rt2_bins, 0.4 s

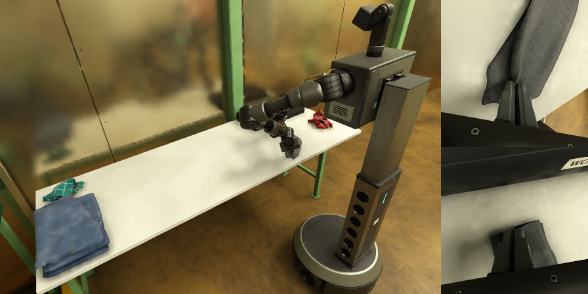R 656 -32 23, 42 -16 -89, -2 -99 17, 3. L 357 115 23, 19 -45 -87, -57 -77 27, 3. Base. Camera -567 1183 964, 72 -43 -54, -55 -83 -7

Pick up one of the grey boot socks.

0 128 135 131 134 128 128 186 133 134 131 132 125 128 175 128 128 128
